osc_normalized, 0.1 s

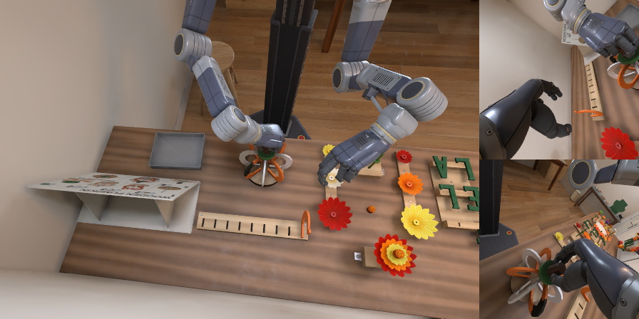R 444 70 185, 0 1 -100, -63 78 1, 19, tips 15 28 124, 24 61 125, 6 63 125, -10 43 56, -22 42 51. L 534 274 305, 36 5 -93, -58 79 -18, 63, tips 15 -8 124, 24 -85 126, 6 -86 125, -10 -40 66, -21 -39 59. Base. Camera 834 150 908, -39 -18 -90, -35 94 -4

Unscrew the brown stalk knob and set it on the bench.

[0.005, 0.003, 0.014, 0.000, -0.001, -0.064, 0.53, 0.001, -0.013, 0.001, 0.000, 0.006, 0.000, 0.000, 0.012, 0.000, 0.000, 0.000, 0.000, 0.000, 0.000, 0.000, 0.000, 0.000, 0.000, 0.000, 0.000, 0.000, -0.30, 0.000, 0.000, 0.000, 0.000, 0.000, 0.000, 0.000, 0.000, 0.000, 0.000, 0.000, 0.000, 0.000, 0.000, 0.000, 0.000, 0.000, 0.000]
